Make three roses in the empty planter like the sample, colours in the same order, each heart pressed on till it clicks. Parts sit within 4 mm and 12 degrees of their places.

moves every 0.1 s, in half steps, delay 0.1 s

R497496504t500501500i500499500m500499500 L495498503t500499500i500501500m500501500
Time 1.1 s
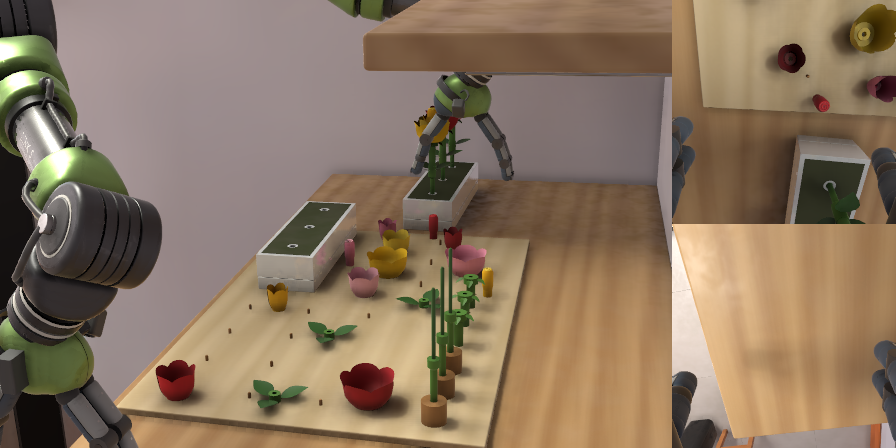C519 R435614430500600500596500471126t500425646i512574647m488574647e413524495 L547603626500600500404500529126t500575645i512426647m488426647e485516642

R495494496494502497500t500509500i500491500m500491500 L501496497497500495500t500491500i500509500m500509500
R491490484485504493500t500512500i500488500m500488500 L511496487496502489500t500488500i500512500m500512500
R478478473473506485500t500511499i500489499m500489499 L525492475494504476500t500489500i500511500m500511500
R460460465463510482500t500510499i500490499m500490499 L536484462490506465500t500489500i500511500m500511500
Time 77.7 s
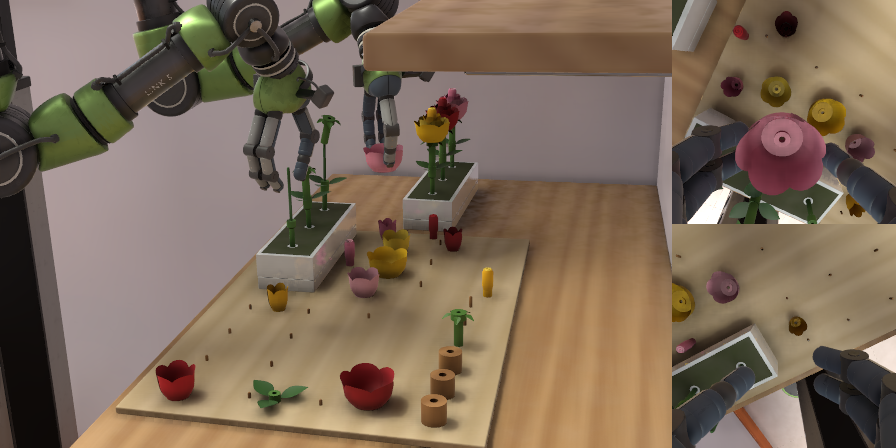C519 R479586559498600498441497420043t500470646i512530647m488530647e393566534 L512587605501600500520499402051t500534646i512466646m488466647e430565638

R493552381498484501500 L394446570501476502500
R493554381498484501500 L395458567501478502500
R493556381497484499500 L410478558501484502500
R494556383499484498500 L433502544501488502500
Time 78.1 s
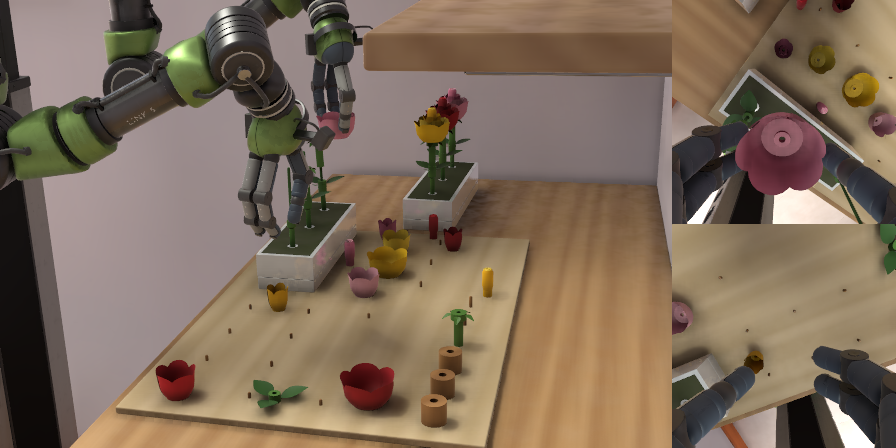C519 R479595539498600498448497414043t500470646i512530647m488530647e389566533 L495577617501600499534499406051t500534646i512466646m488466647e414566640

R492556384499484498500 L458516527
R494558383498484501500
R494558383498484501500
R494558383498486501500
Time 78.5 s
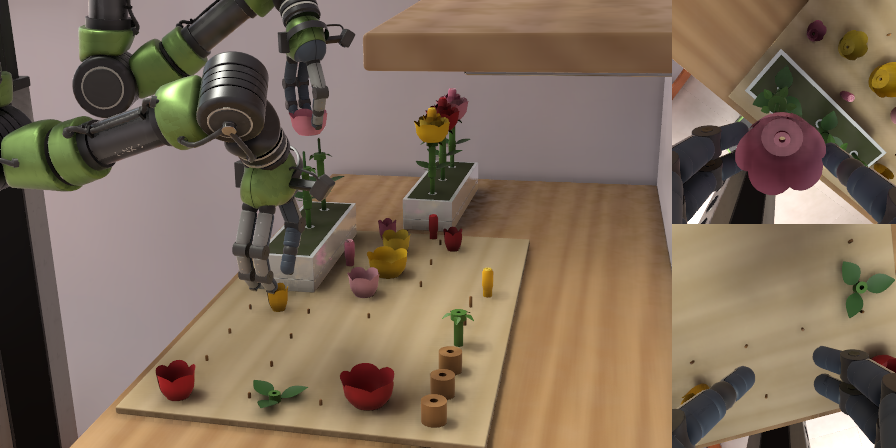C519 R477606516498600498458497409043t500470646i512530647m488530647e393566532 L485578623500600500539499408051t500534646i512466646m488466647e404565640

R492558388497488499500
R493554394497488499500 L496500502
R493548408497490499500
R494538425
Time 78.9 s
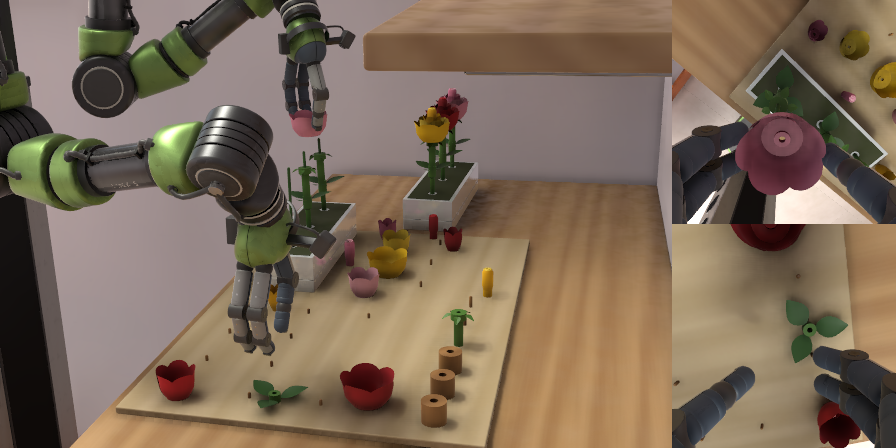C519 R477615499499600497464497407043t500470646i512530647m488530647e397566528 L486579623500600500539500408051t500534646i512466646m488466647e404565640

R495526449498496501500
hold
hold
hold
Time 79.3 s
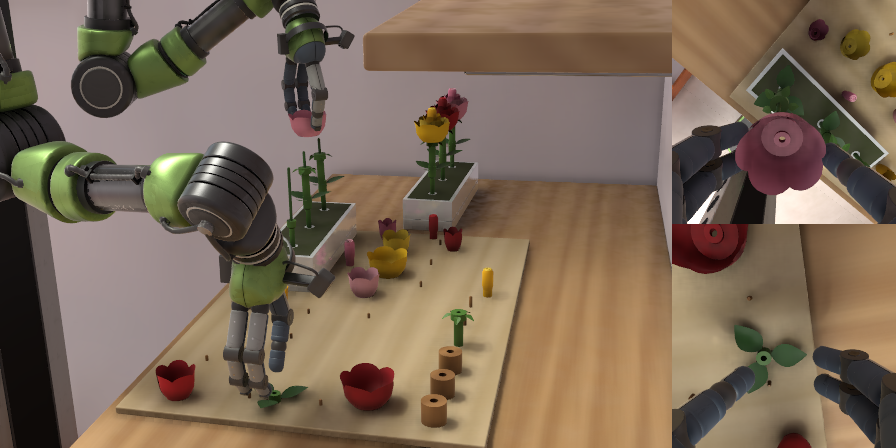C519 R476621488499600497467497406043t500470646i512530647m488530647e401565524 L485579623500600500539500408051t500534646i512466646m488466647e403565640

R498498501
hold
hold
hold
hold
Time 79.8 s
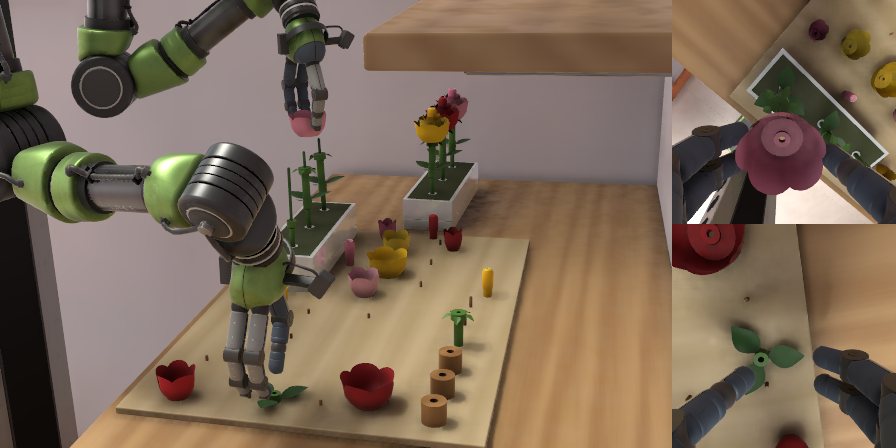C519 R476621488499600496467496406043t500470646i512530647m488530647e401565524 L485579623500600500539500408051t500534646i512466646m488466647e403565640

L499500503
hold
hold
L498500501
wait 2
R499484512500498500500t500505500i500495500m500494500 L501492515500494500500
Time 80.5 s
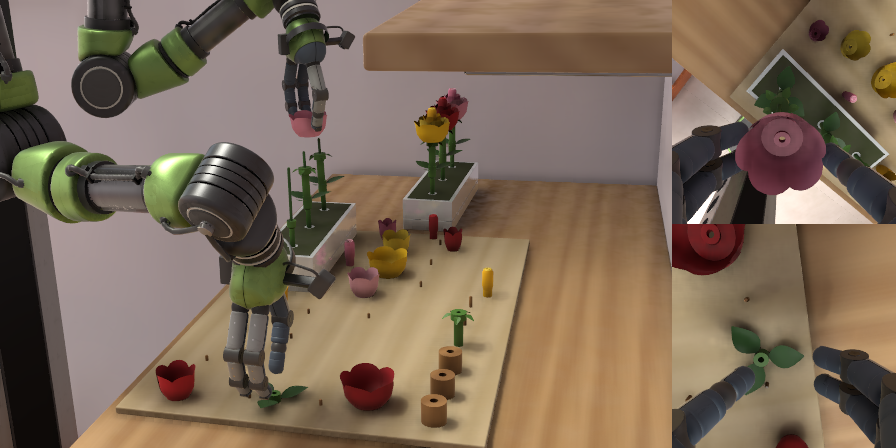C519 R476621488499600496467496406043t500470646i512530647m488530647e401565524 L486579623500600500539500408051t500534646i512466646m488466647e403565640

R503466525502496499500 L505484533500488500500
R510448553502492499500t500505500i500495500m500494500 L510476562500480500500
R517442579500490500500i500499499m500498499 L516474581500472500500
R524440602500488500500t500504499i500497499m500497499 L518476596502464499500
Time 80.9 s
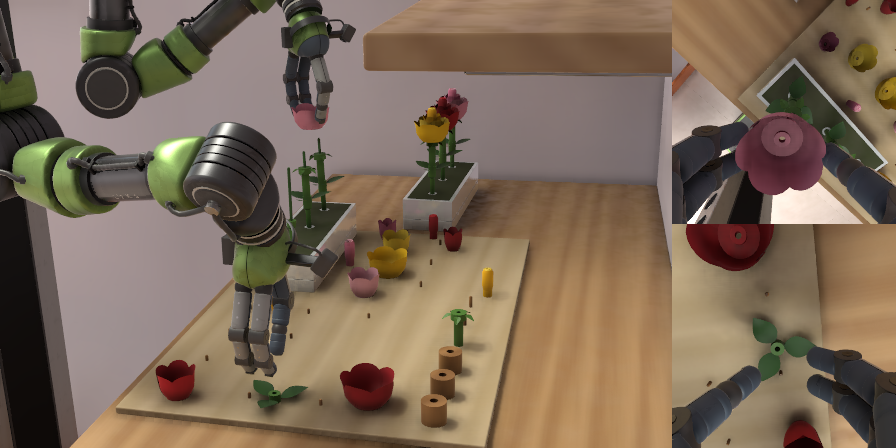C519 R477615493499600497470497405032t500475646i512525647m488524647e401565525 L487576630500600500546500411051t500534646i512466646m488466647e405566639

R530440615500486500500t500502500i500499500 L519478602502460499500
R533444622502482499500t500503499i500498500m500497500 L520480604502458499500
R536446623502480499500t500499500m500501500 L519480602500458500500
R537450625502480499500i500499500m500501500 L520480599502458499500
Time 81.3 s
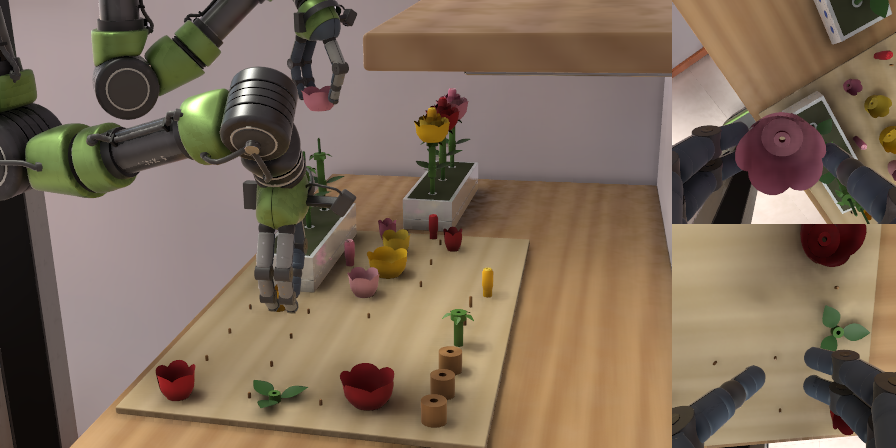C519 R483605513499600496479496402027t500478645i512523646m488521646e400566529 L491573647500600500565500424051t500534646i512466646m488466647e411566638

R537452625502480499500 L519482598503462501500
R533456626504480500500 L515486584503470501500
R530456628504478500500 L510488566500480500500
R526458630504478500500 L504492540500488500500
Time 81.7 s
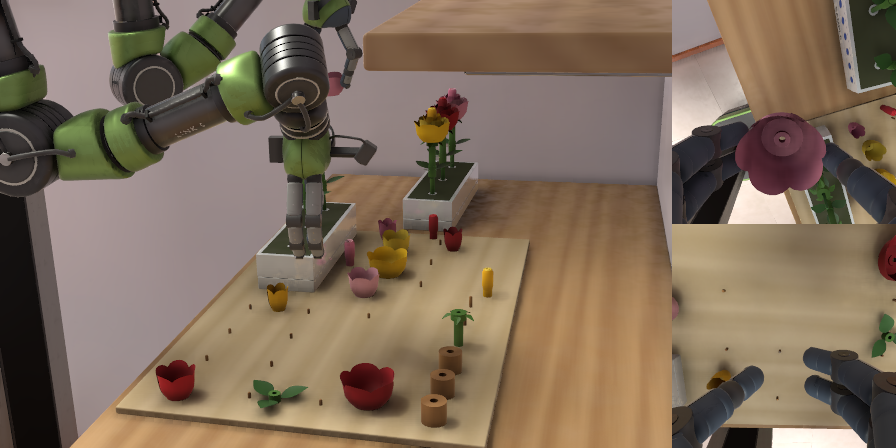C519 R489597534500600497491497400029t500476645i512522646m488522646e405565531 L494570663500600500580500440051t500534646i512466646m488466647e418566641

R522458632502478499500
R516462632502478499500 L498498505502498499500
R512462632502478499500
R505464632503476501500
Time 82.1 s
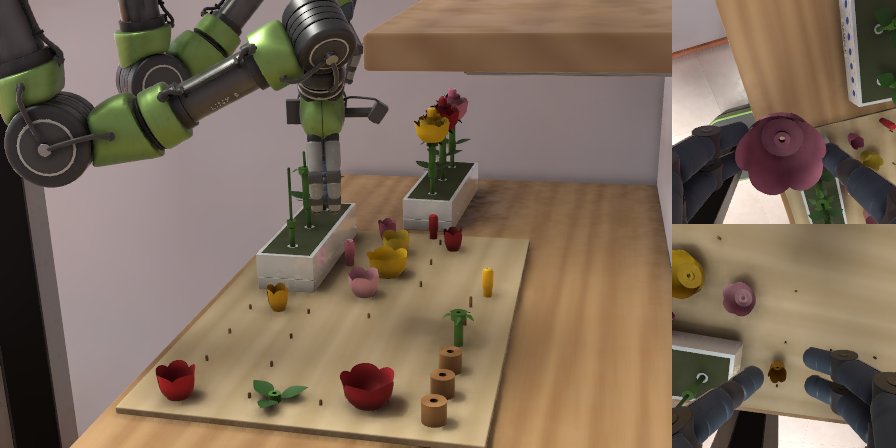C519 R493591557500600497504497400029t500476645i512522646m488522646e412564534 L495569667500600500582500443051t500534646i512466646m488466647e421566643

R499466634503478501500
R495468634504478500500
R490470634504478498500
R486472634502480499500
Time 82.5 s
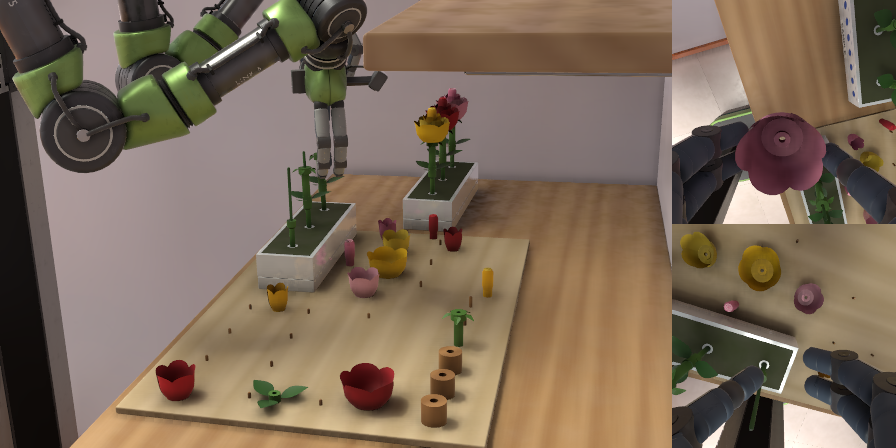C519 R494585580500600498517498402029t500476645i512522646m488522646e419561541 L495570667500600500582500443051t500534646i512466646m488466647e421566643

R484474635502480499500
R484476635503482501500
R486482634503482501500
R488488629503484501500
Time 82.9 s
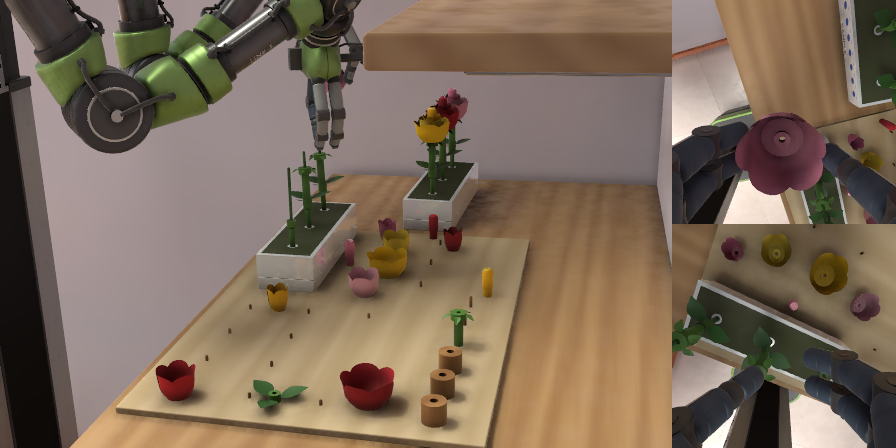C519 R491580607500600499530499405029t500476645i512522646m488522646e426557553 L495570667500600500582500443051t500534646i512466646m488466647e421566642

R489498619502486499500
R492510593502490499500
R494520565
R497518535502496499500
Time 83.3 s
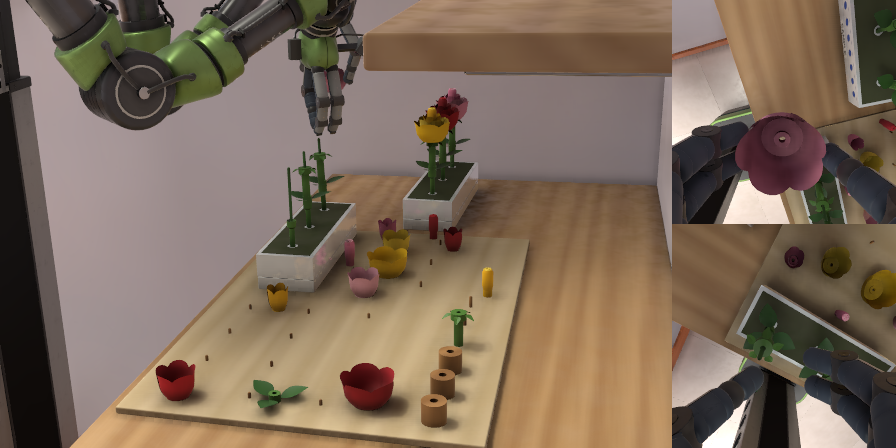C519 R490581623500600499536499407029t500476645i512522646m488522646e429553560 L495570667500600500582500443051t500534646i512466646m488466647e421566642

hold
hold
hold
hold
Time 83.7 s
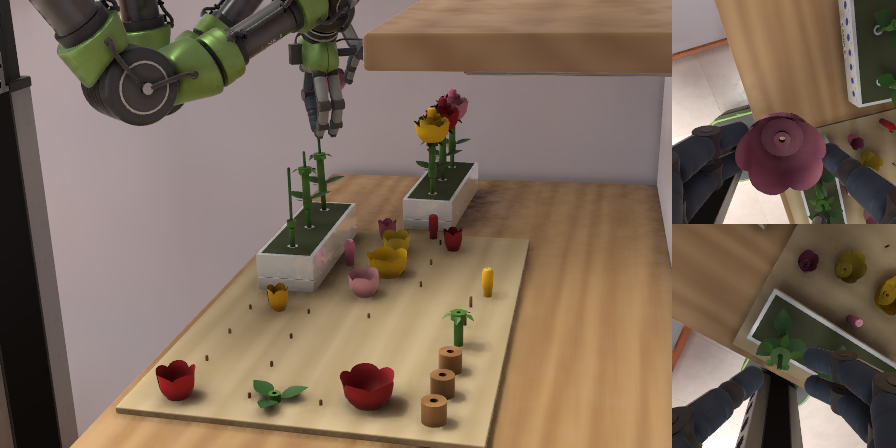C519 R490583626500600499537499407029t500476645i512522646m488522646e429552562 L495569667500600500582500443051t500534646i512466646m488466647e421566642

hold
hold
L498498496
L497496495
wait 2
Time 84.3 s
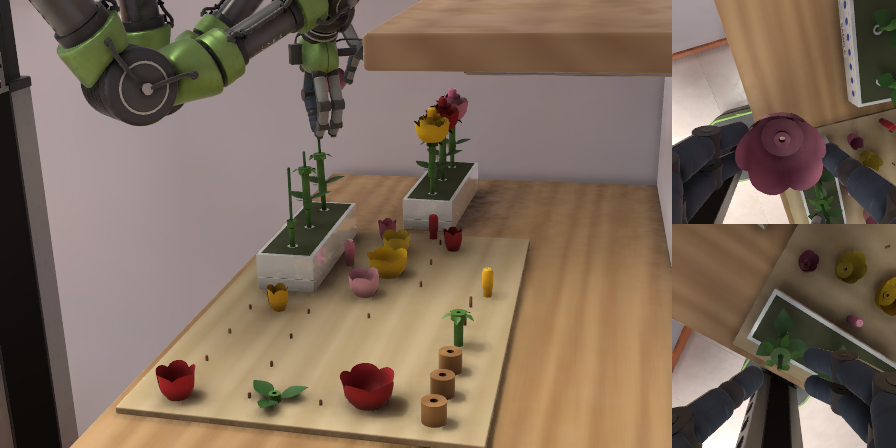C519 R490583626500600500537500407029t500476645i512522646m488522646e429552562 L495569666500600500582500443051t500534646i512466646m488466647e421566642

hold
R493514504
R489530505503500501500
R489542505
R492544502
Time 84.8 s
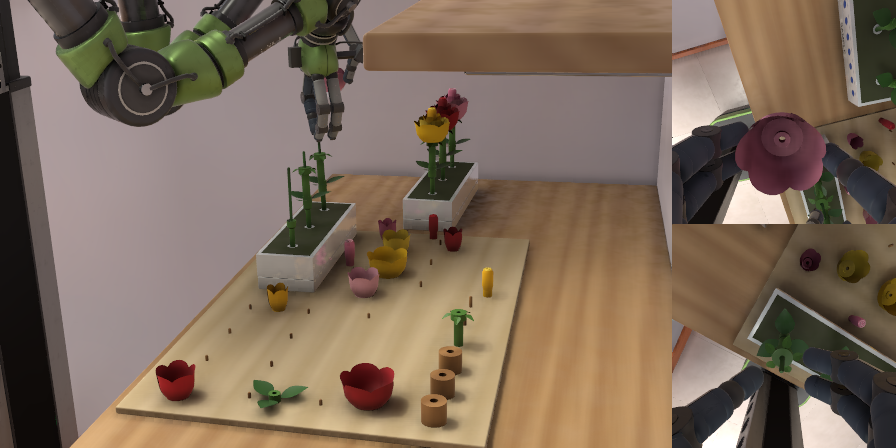C519 R490585627500600500537500407029t500476645i512522646m488522646e429553562 L495569666500600500582500443051t500534646i512466646m488466647e421566642

R496538500
R496532497
R497520499
R497514499
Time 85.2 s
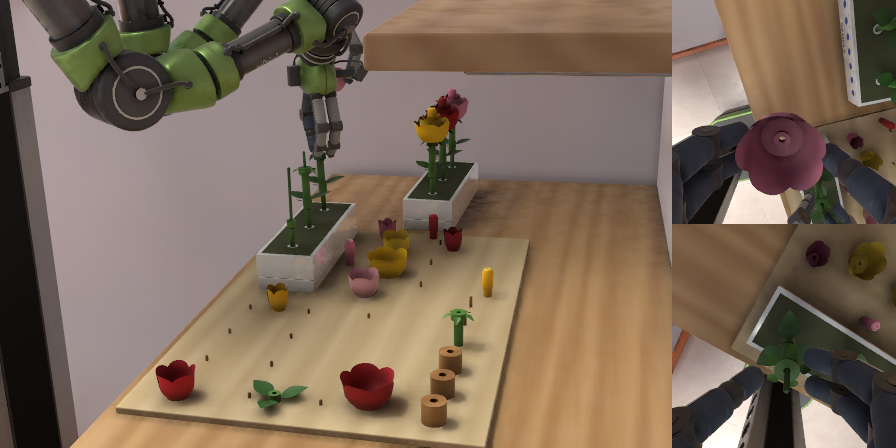C519 R489592627500600501537501407029t500476645i512522646m488522646e427554561 L495569666500600500582500443051t500534646i512466646m488466647e421566642

hold
hold
hold
hold
hold
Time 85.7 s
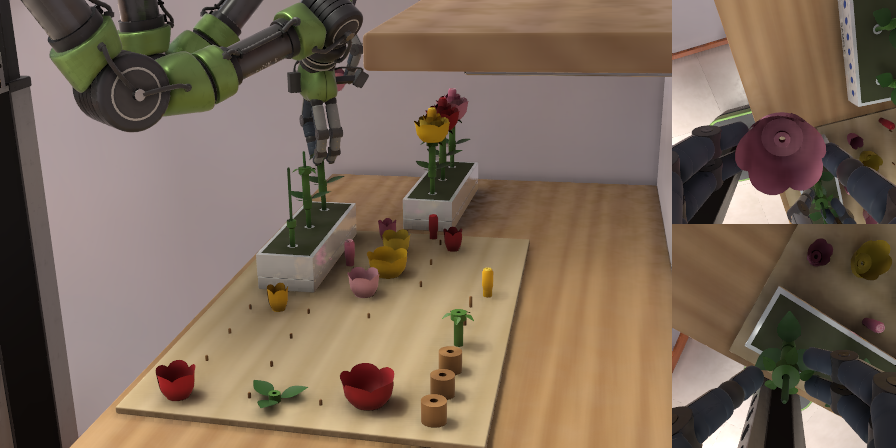C519 R489594627500600501537501407029t500476645i512522646m488522646e427554561 L495569666500600500582500443051t500534646i512466646m488466647e421566642

R498498496
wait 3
Rt500503500i500497500m500497500
Rt500504500m500496500
Rt500504500i500496500m500496500
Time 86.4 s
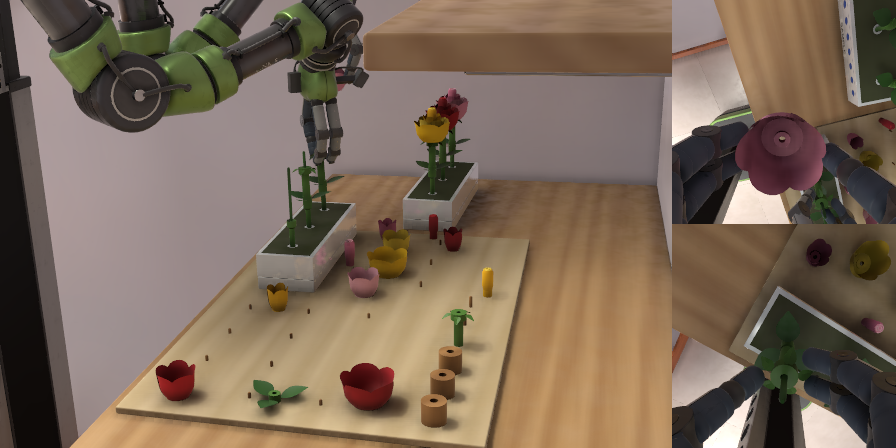C519 R489594627500600501537501407026t500478645i512521646m488521646e427554561 L495569666500600500582500443051t500534646i512466646m488466647e421566642

Rt500504500i500496500m500496500
Rt500504500m500496500
Rt500499500i500496500m500496500
Ri500496500m500500501
Ri500496500m500501500
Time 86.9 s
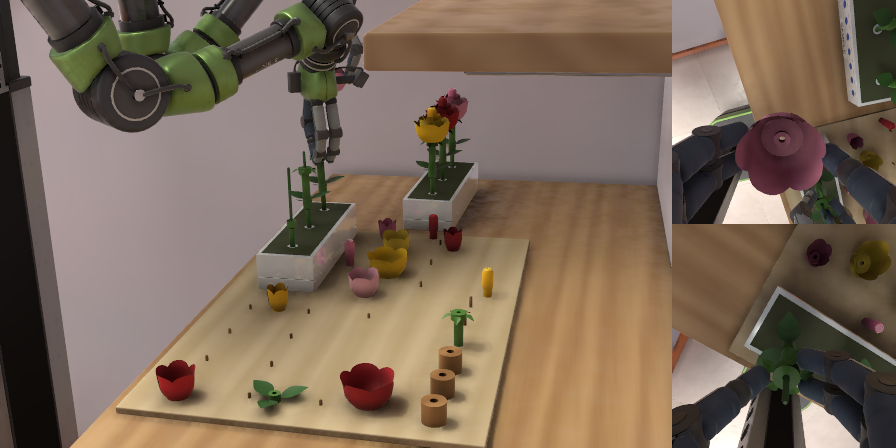C519 R489594627500600501537501407020t500481646i512518646m488517647e427554561 L495569666500600500582500443051t500534646i512466646m488466647e421566642

Ri500495500m500501500
Rt500503499i500499499m500497499
Rt500504499i500499499m500496499
R496496497
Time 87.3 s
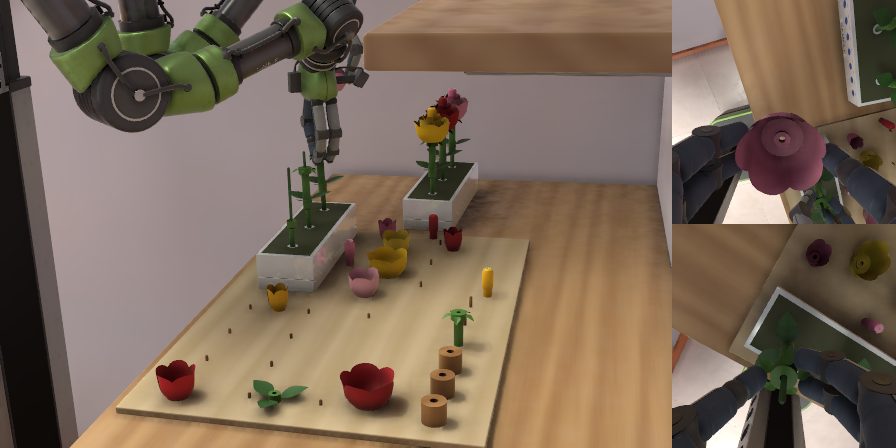C519 R489594627500600501537501407020t500479645i512515647m488517647e427554561 L495569666500600500582500443051t500534646i512466646m488466647e421566642

R496494497i500498499
R499494498500512500500
R499496498500524500500
R499498498500534500500
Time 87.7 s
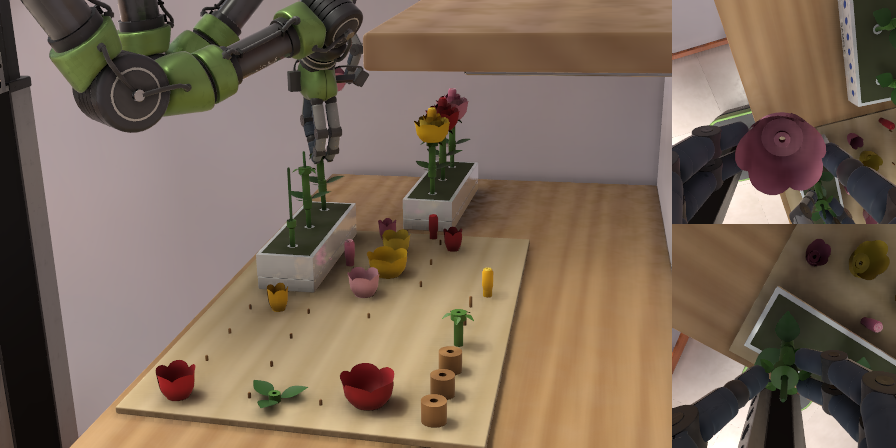C519 R489594627500600501536501407019t500480645i512516646m488516647e427554561 L495569666500600500582500443051t500534646i512466646m488466647e421566642

R501500497500536500500
R501498497500538500500
R501498497499538498500
R501498497499538498500
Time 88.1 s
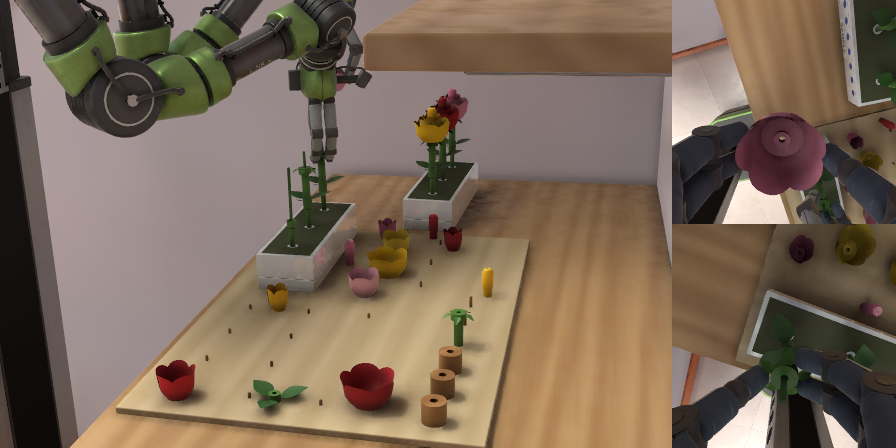C519 R490594627499600501516501401019t500480645i512516646m488516647e424555559 L495569666500600500582500443051t500534646i512466646m488466647e421566642

R501500497500538500500
R501500497500538500500
R501498497500536500500
R499500498500526500500
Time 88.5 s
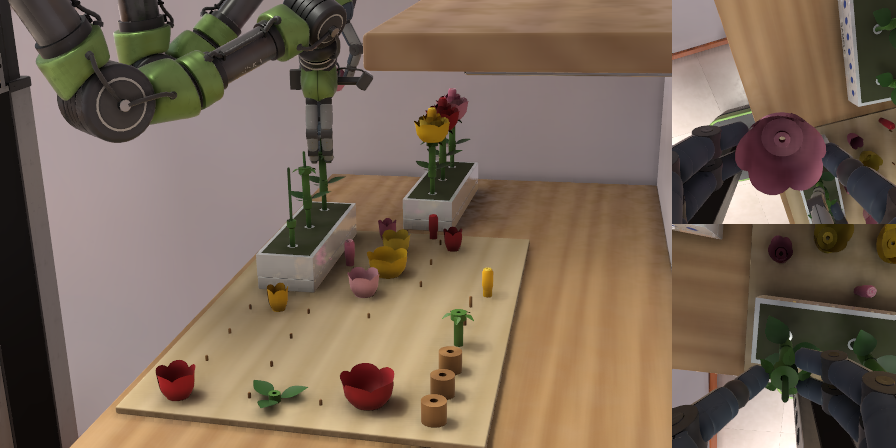C519 R491594627499600500491500400019t500480645i512516646m488516647e421557558 L495569666500600500582500443051t500534646i512466646m488466647e421566642

hold
R497502499
hold
hold
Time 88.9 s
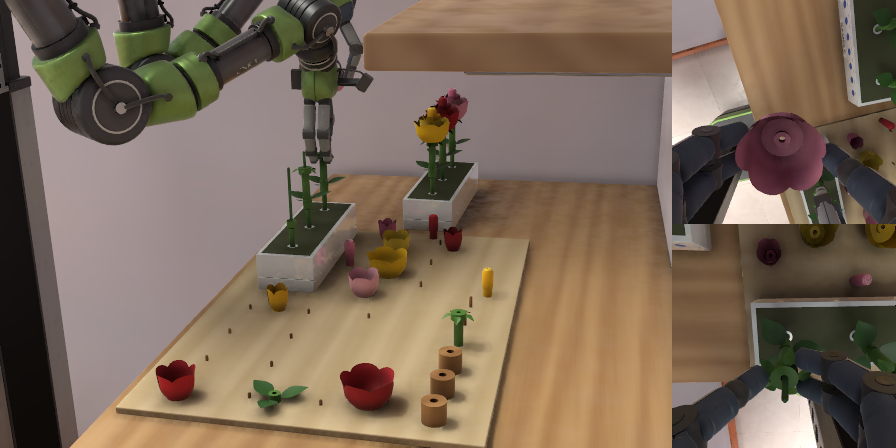C519 R491594627499600500482500402019t500480645i512516646m488516647e421557558 L495569666500600500582500443051t500534646i512466646m488466647e421566642

hold
Rt500498500i500501500m500501500
hold
Ri500501500
Rt500499500i500501500m500501500
hold
Ri500501500m500501500
Rt500501500i500501500m500501500
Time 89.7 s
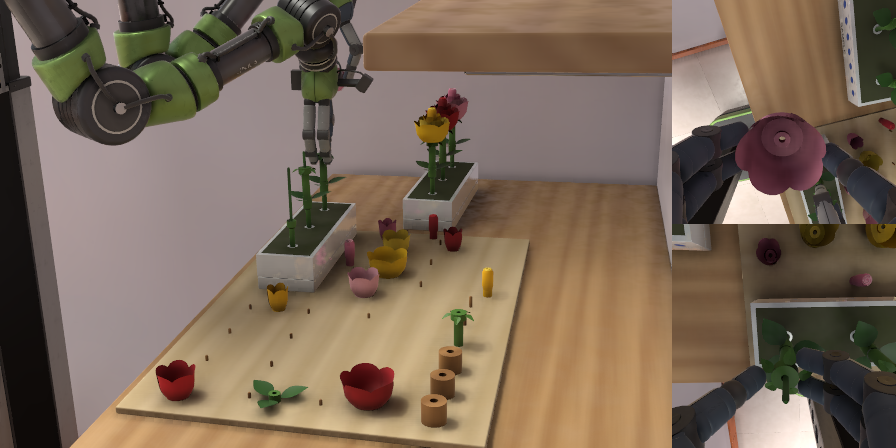C519 R491594627499600500482500402023t500478645i512517646m488517647e421557558 L495569666500600500582500443051t500534646i512466646m488466647e421566642

Ri500501500m500501500
Ri500501500m500501500
Ri500501500m500501500
Ri500501500m500501500
Ri500501500m500501500
Ri500501500m500501500
Ri500501500m500501500
R497488499
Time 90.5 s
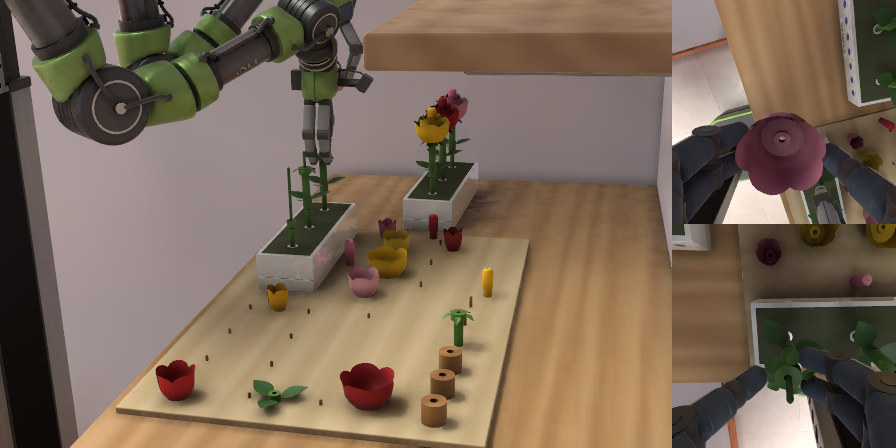C519 R491594627499600500482500402024t500479645i512520646m488520647e421557558 L495569666500600500582500443051t500534646i512466646m488466647e421566642

R496468497i500499500m500499500
R497440495t500498500i500501500m500501500
R496414488t500497500i500503500m500503500
R495410462t500495500i500505500m500505500 L496498491500502500500
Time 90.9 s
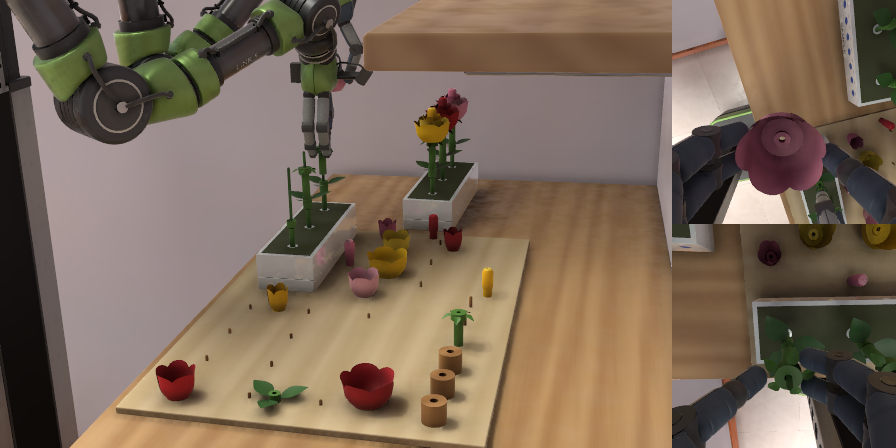C519 R491590626499600500482500402024t500478645i512520646m488520647e421557558 L495569666500600500582500443051t500534646i512466646m488466647e421566642

R492428424499502498500t500492500i500509500m500510500 L492498475500506500500
R487458388t500494500i500509500m500509500 L486500449500514500500
R484486368498504501500i500505500m500505500 L481506425500524500500
R483504361 L476514407500532500500
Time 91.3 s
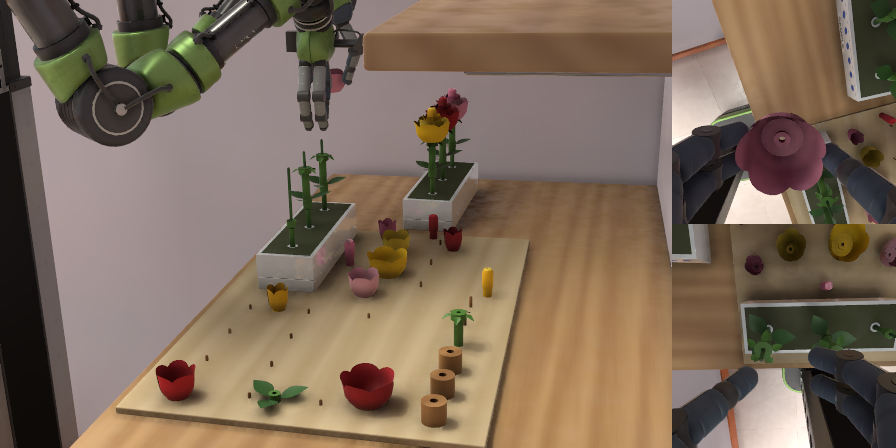C519 R490577616500600500481500402040t500471645i512528647m488528647e421558555 L494569663500600500580500440051t500534646i512466646m488466647e419566642

R483518361498504501500t500499500 L476520401500538500500
R482524364498504501500 L476522401500542500500
R483530366498504501500 L476524401500544500500
R483532366498504501500 L476524401498542501500
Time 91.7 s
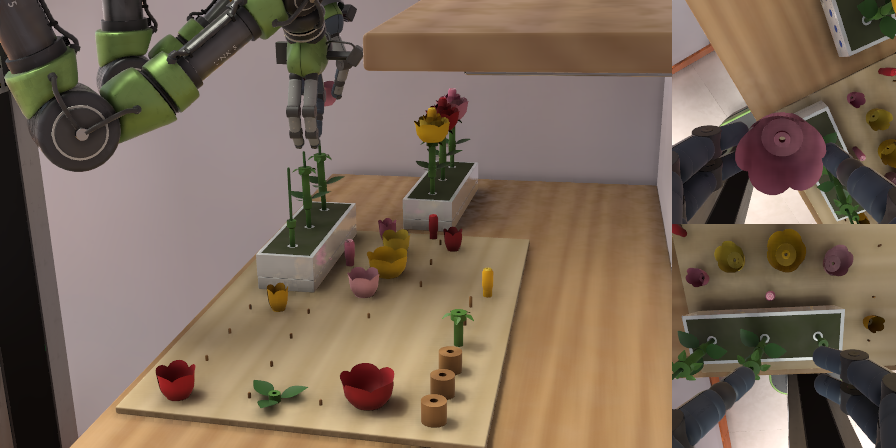C519 R487579593500600500479500402043t500470645i512530647m488530647e413563544 L491572647500600501566501425051t500534646i512466646m488466647e412566639

R483536366498504501500 L476526401497538499500
R484538368497504499500 L478524410497532499500
R484540368497504499500 L479520426499524498500
R485542369497506499500 L486512449500516500500
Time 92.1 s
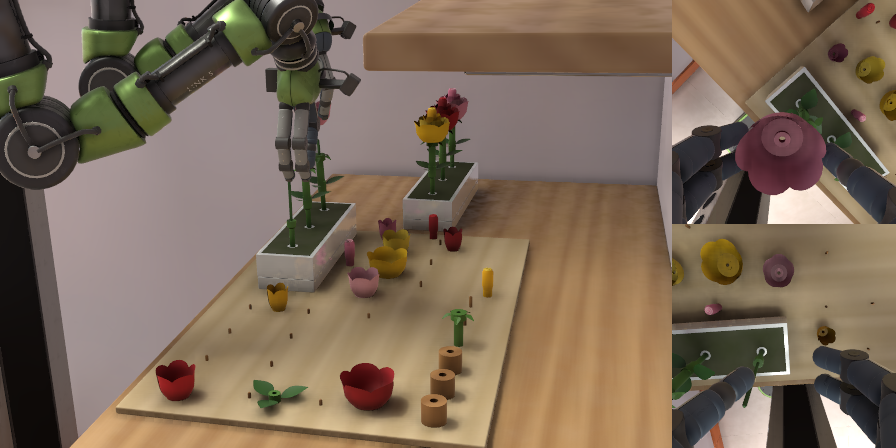C519 R485586567500600500477500403043t500469645i512530647m488530647e402565535 L486577628500600501545500411051t500534646i512466646m488466647e404565640

R485544369 L491506473
R485546369496506502500
R485546369
R486548371498504501500
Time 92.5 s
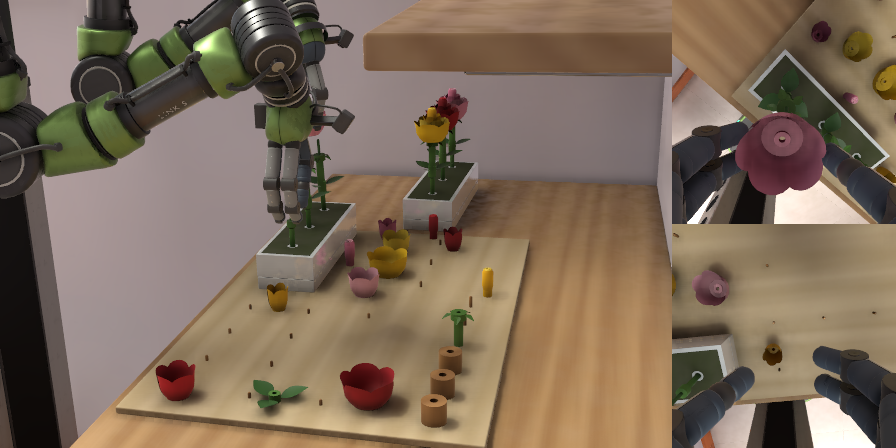C519 R483593547500600499474499403043t500469645i512530647m488530647e397566533 L485579623500600501540501408051t500534646i512466646m488466647e403565640

R484550372498504501500
R484552372497504499500
R484552372497504499500
R485554374496504500500
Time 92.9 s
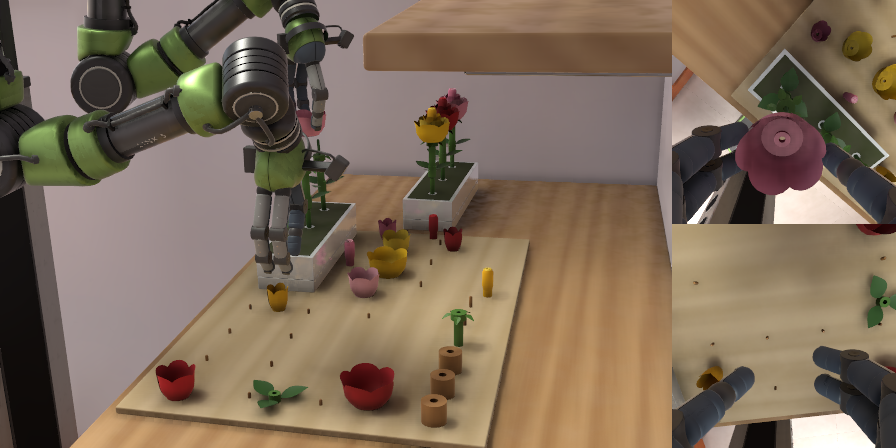C519 R480602525499600499471499404043t500469645i512530647m488530647e395566532 L485579623500600501540501408051t500534646i512466646m488466647e403565640

R486556376496504502500
R486558380496504502500
R486558386498504501500
R488554403
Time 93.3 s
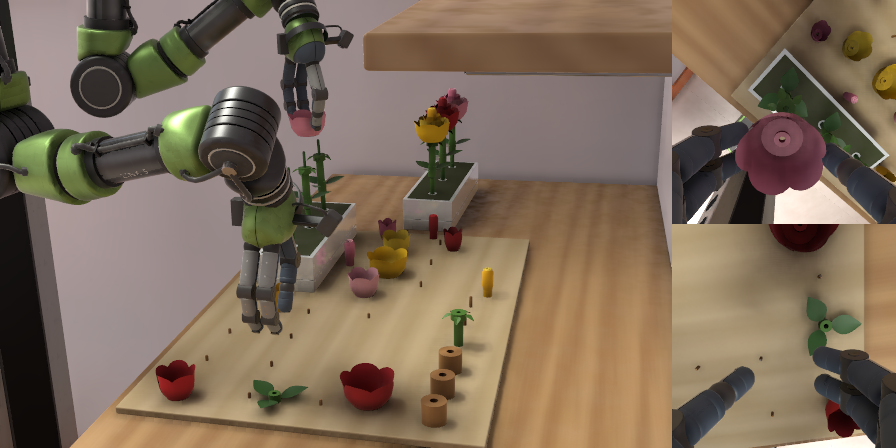C519 R478611503499600498469498405043t500469645i512530647m488530647e398566528 L485579623500600501540500408051t500534646i512466646m488466647e403565640

R491548427
R493536454
hold
hold
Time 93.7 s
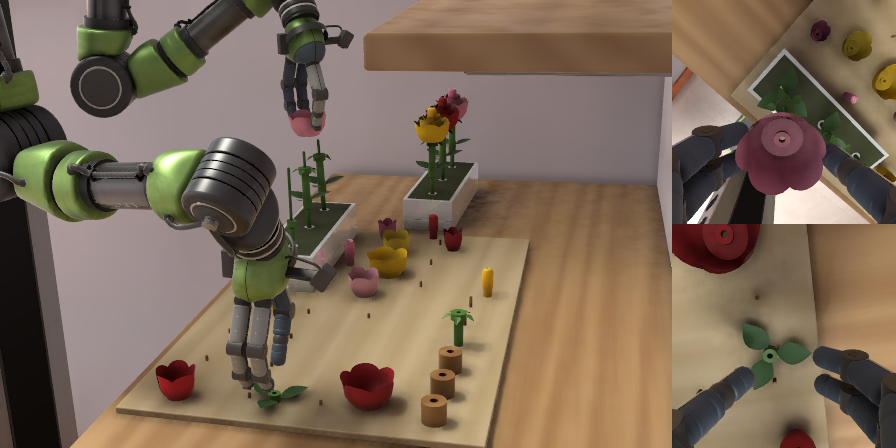C519 R476621488499600498468498405043t500469645i512530647m488530647e402565524 L485579623500600501540501408051t500534646i512466646m488466647e403565640

R498500501
hold
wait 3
R499498503 L499500503
hold
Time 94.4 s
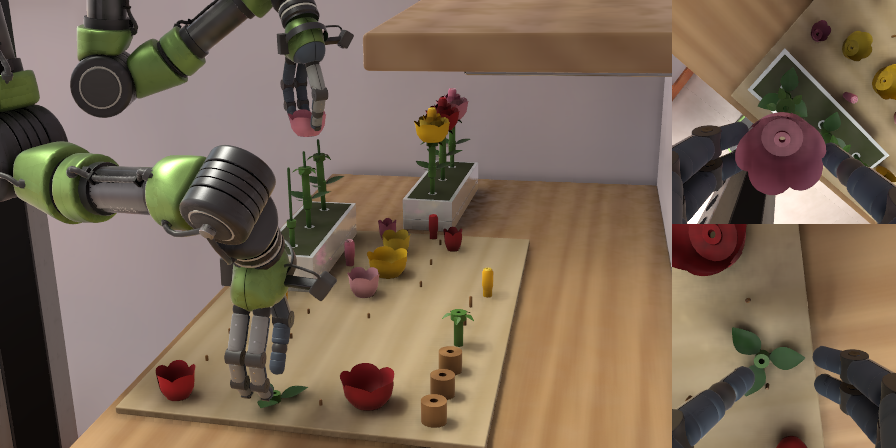C519 R476621488499600497468497405043t500469645i512530647m488530647e402565524 L485579623500600501540501408051t500534646i512466646m488466647e403565640

hold
R499500503
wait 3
R501502506499500498500 L505502502
R501506511 L513502505
